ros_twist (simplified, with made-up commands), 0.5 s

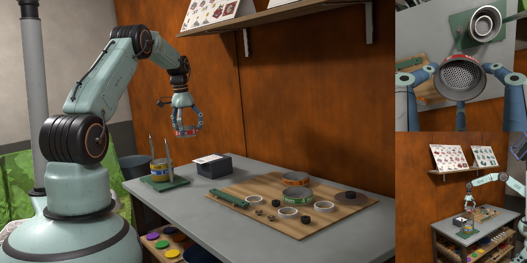R 486 402 230, 1 1 -100, 70 71 1, 89, tips 0 -54 147, 45 25 147, -45 25 147. Base. Camera -178 -878 498, 48 86 -19, 85 -50 -12

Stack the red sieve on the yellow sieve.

twist: {linear: {x: -0.100, y: 0.121, z: 0.027}, angular: {x: 0.01, y: 0.00, z: 0.28}}
gripper: {position: 0.074}
thumb: {thumb_x: 0.000, thumb_y: 0.000, thumb_z: 0.000}
index: {index_x: 0.000, index_y: 0.000, index_z: 0.000}
middle: {middle_x: 0.000, middle_y: 0.000, middle_z: 0.000}
cmd_vel: {linear: {x: 0.000, y: 0.000}, angular: {z: 0.000}}
